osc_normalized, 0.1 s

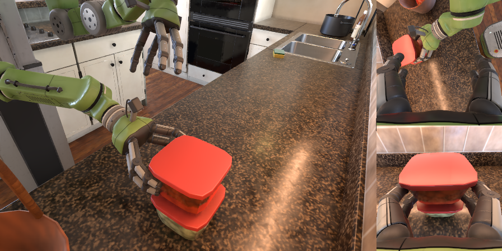R 756 -2 1026, 95 3 -31, 3 -100 0, 108, tips 18 -63 148, 18 61 147, -18 53 147, -18 -55 147. L 605 109 1162, 19 -49 -85, -89 28 -36, 126, tips 19 77 145, 18 -77 144, -18 -78 144, -18 77 144. Camera 949 -251 1354, -45 68 -58, 81 58 5

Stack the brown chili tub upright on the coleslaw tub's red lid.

[0.003, 0.000, -0.030, 0.000, 0.000, 0.000, -0.49, 0.000, 0.000, 0.000, 0.000, 0.000, 0.000, 0.000, 0.000, 0.000, 0.000, 0.000, 0.000, 0.000, 0.000, 0.000, 0.000, 0.000, 0.000, -1.00, 0.000, 0.000, 0.000, 0.000, 0.000, 0.000, 0.000, 0.000, 0.000, 0.000, 0.000, 0.000]
